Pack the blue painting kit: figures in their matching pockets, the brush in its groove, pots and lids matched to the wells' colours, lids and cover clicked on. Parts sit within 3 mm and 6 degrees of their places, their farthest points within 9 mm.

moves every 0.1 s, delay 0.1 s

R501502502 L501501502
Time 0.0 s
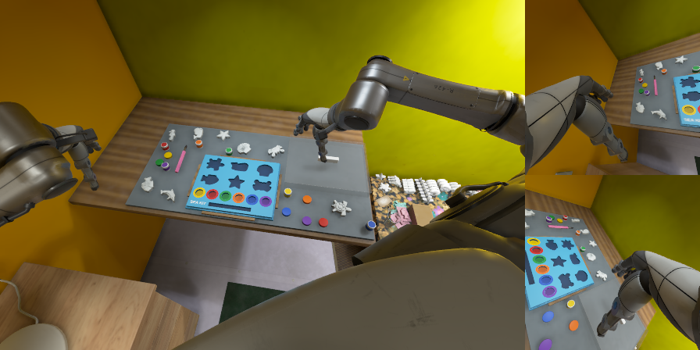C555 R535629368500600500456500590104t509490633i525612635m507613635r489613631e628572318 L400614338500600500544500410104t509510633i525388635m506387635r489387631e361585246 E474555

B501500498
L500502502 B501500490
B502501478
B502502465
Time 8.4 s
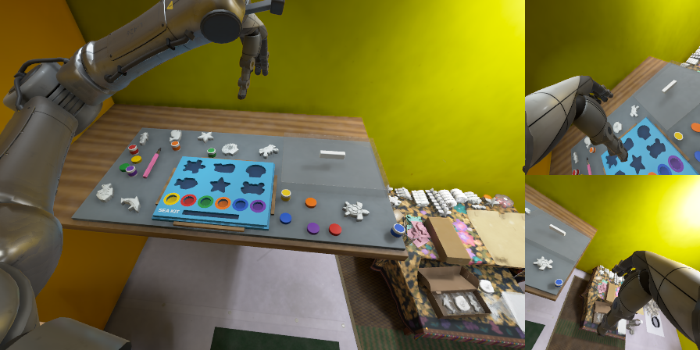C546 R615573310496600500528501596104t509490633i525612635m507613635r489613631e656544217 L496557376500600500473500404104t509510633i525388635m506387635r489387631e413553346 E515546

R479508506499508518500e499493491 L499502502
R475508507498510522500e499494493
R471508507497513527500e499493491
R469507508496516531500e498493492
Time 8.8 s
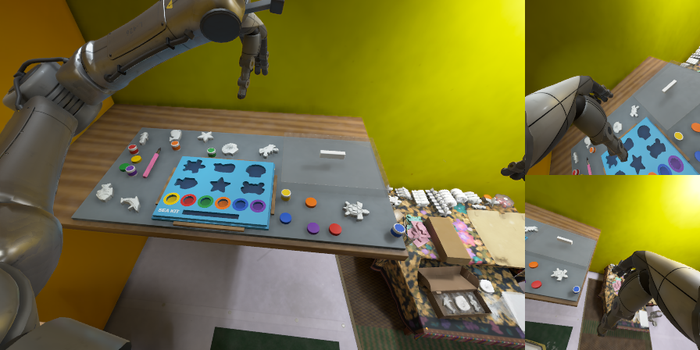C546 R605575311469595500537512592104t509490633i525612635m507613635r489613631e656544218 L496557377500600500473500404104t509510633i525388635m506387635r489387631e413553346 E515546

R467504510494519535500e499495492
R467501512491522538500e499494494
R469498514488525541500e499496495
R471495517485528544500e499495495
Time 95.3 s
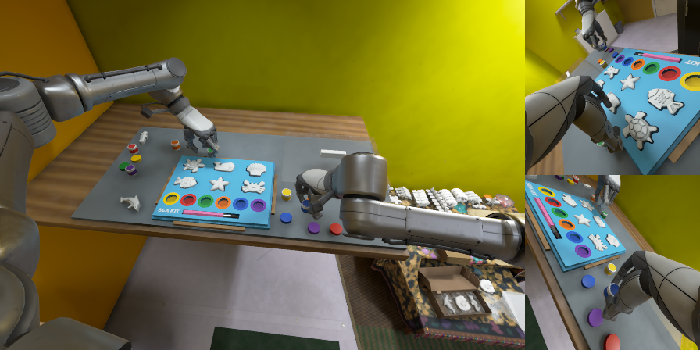C546 R524627345500600499459501591012t516531622i518570623m507549568r489547560e618586293 L455627401500600498404501529027t515479622i517420624m507453580r489456571e400555339 E515546

R448501510501499501500t499505498e454507529 L507510534502479500500
R447501511t499505498e452505527 L504507520502488501500
R448502510t499505498e451504524 L502504508
R452503510t499506499e453503520 L501502503501500500500
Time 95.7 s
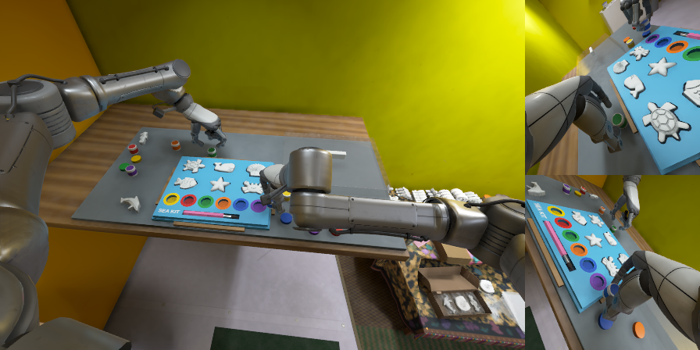C546 R501627349500600500458500591013t516530622i518570623m507549568r489547560e598589304 L457629409500600500400500510027t515479622i517420624m507453580r489456571e403557341 E515546

R457505509t499506499e457502516
R467507508t499505499
R478508506t499505499
R490506503t499505499
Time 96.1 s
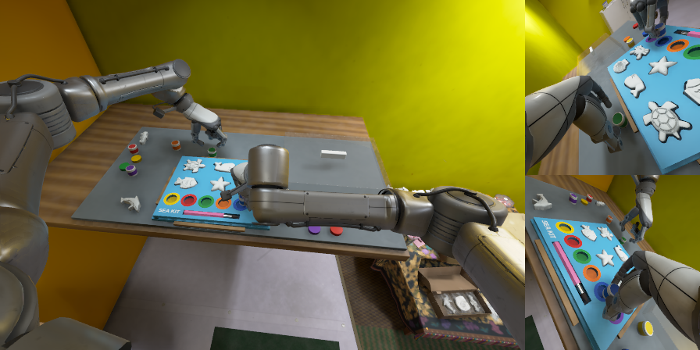C546 R487629352500600500458500591013t516530622i518570623m507549568r489547560e585590309 L457629410500600500401500510027t515479622i517420624m507453580r489456571e404557341 E515546

Rt499506499
Rt499506498 L501501501
R501501501t499506498
Rt499506498
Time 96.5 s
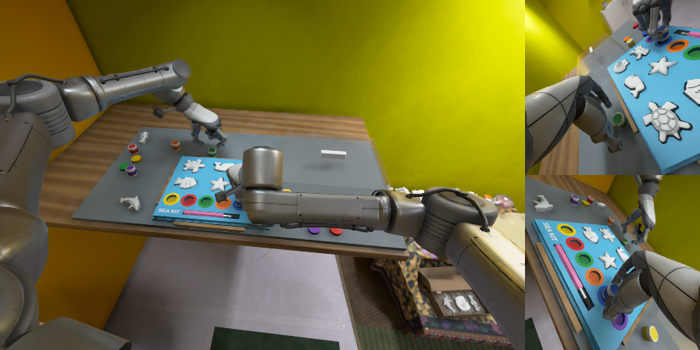C546 R486629352500600500458500591012t516531622i518570623m507549568r489547560e583590309 L457629409500600500401500510027t515479622i517420624m507453580r489456571e403557341 E515546

Rt499505499
R501503501t499505499 L501506502t501496500i501504500
R502507501t499505499 L502513502t501494500i501505500
R502510502t499505499 L501517502i501505500
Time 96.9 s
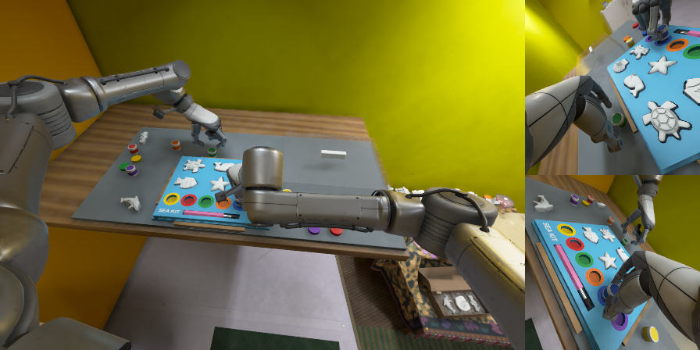C546 R486630352500600500458500591012t516530622i518570623m507549568r489547560e584591309 L457631410500600500401500510022t515476622i517423624m507453580r489456571e404558341 E515546

R502511502t499505499 L501517502t501495500i500505500
R501510501t499505499 L501514502t501496500i500505500
R501508500t499506498 L501510501t501496500i501505500
Rt499506498 L500507501t501496500i501505500
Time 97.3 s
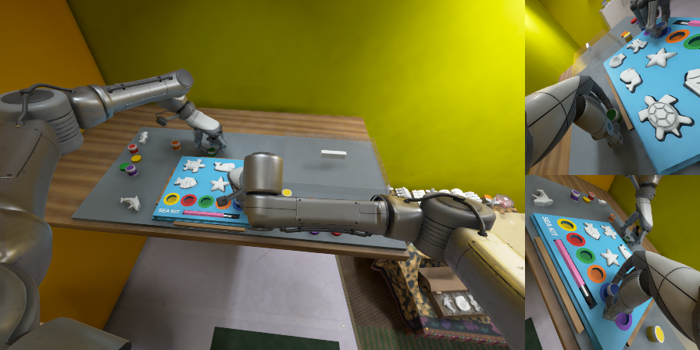C546 R486634352500600500458500591013t516530622i518570623m507549568r489547560e584593308 L457636409500600500401500510014t516471622i518429624m507453580r489456571e405561341 E515546

R501502501t499506498 Lt500501500i500501500
Rt499505499 L501503502t500498500i500503499m500500499r500500499
Rt499505499 Lt500494499i500505498m500500496r500500497
Rt499505499 Li501505498
Rt499505499 Lt501493498i501505498m500500497r500500497
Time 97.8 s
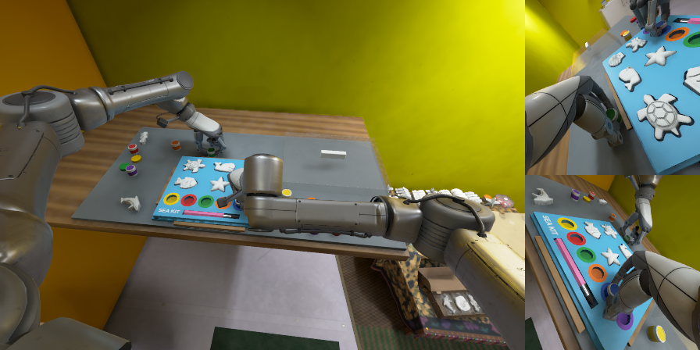C546 R486634353500600500458500591012t516530622i518570623m507549568r489547560e584593308 L457637409500600500401500510012t516470622i518430623m507453578r489456569e405562341 E515546

Rt499505499 Lt501494498i501506498m500500497r500500497
Rt499505499 Lm500500497r500500497
Rt499504499i500496499 L501500502m500500497r500500497
R501502501t500501500i500499500 L501493502m500500497r500499497
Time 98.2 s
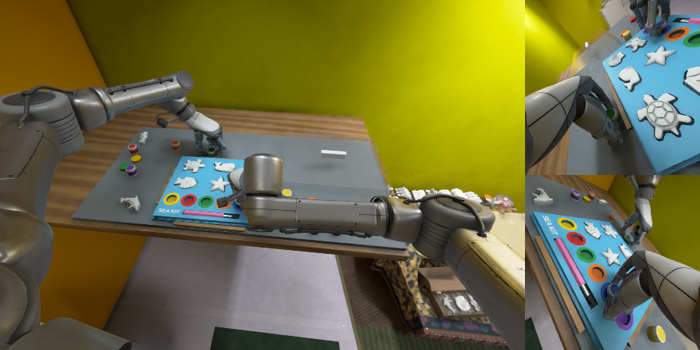C546 R486634353500600500458500591013t516530622i518570623m507549568r489547560e584593308 L457637409500600500401500510012t516469622i518430623m507453574r489456566e405562341 E515546

Rt500499500i500501500 L501484500
L502478488t500494499m500500497r500499497
Rt500499500i500501500 L503479474
R501499500t500499500i500501500 L503485460t500494499m500499497r500499498e458472475
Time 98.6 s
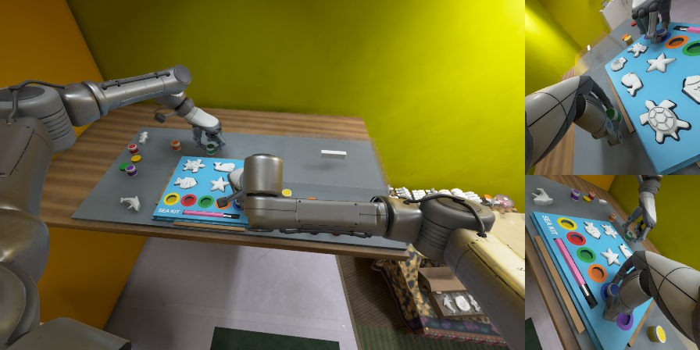C546 R486634352500600500458500591015t516529622i518571623m507549568r489547560e583593307 L458629406500600500401500510012t516469622i518430623m507453570r489455562e398556337 E515546

R501496500t500497500i500503500 L504491452
R502487501500501500500t499494500i499507500m500499503r500499503 L505496448
R506479500501504500500t499492500i499509500m500499506r500499506 L505500447
R520484496501515500500i499507500m500500506e505496499 L505503446
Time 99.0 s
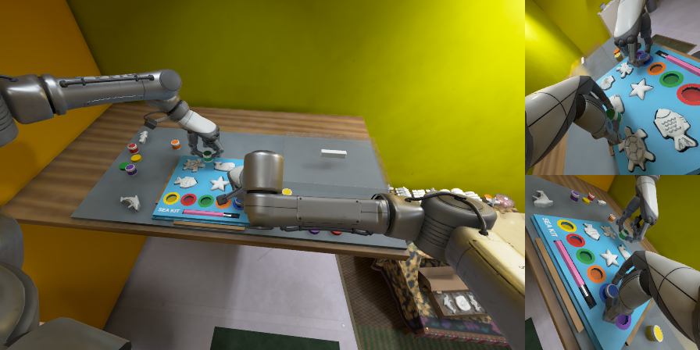C546 R486629353500600501459499591021t515525622i517576624m507548570r489546562e584590309 L459625386500600501401500510012t516469622i518430623m507452568r489454561e384548328 E515546

R534494492500527500500m500500507r500499506e508506493 L505503447
R543502489500533500500m500499506r500498505e508514490 L505505450499500500500
R545506488500535500500m500499505r500498504e506518489 L505508455
R544509489500535499500 L504509466
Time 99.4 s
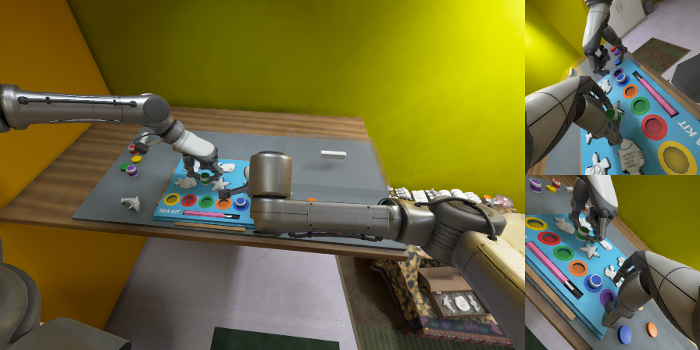C546 R500627349499600502496498600028t515520622i517581624m507547578r489544570e589596305 L460627364499600501400499510012t516469622i518430623m507452568r489454561e376543319 E515546

R541511490500533499500r500500501 L503509478
R534515492500526499500 L501507490
R526517494500520499500e499514491 L501504497
R515513497499511498500
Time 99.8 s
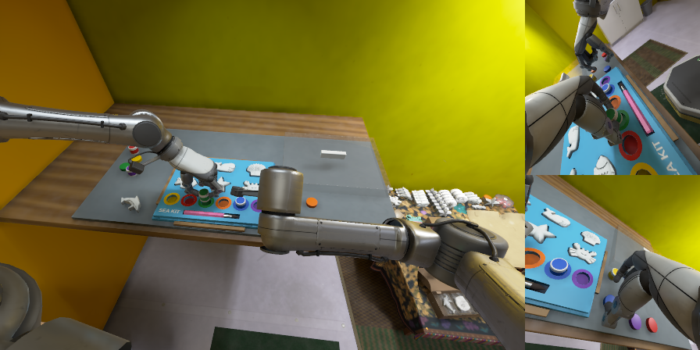C546 R515631345499600502537498593028t515520622i517581624m507547580r489544571e591604299 L461629355500600500400500510012t516469622i518430623m507452568r489454561e374543317 E515546

hold
hold
R500502501500500500500
hold
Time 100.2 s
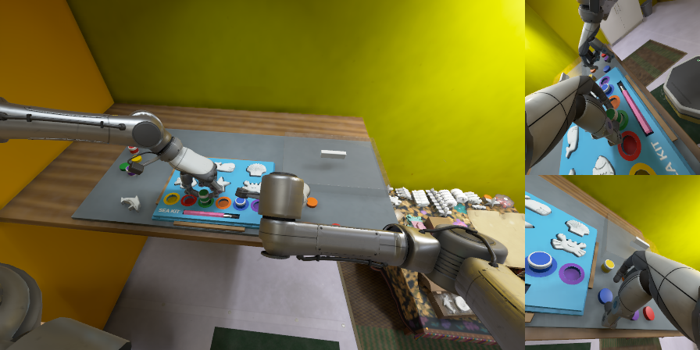C546 R518633344501600502543498590028t515520622i517581624m507547580r489544571e590604299 L461629355500600500400500510012t516469622i518430623m507452568r489454561e374543317 E515546

hold
hold
L502501501
hold
hold
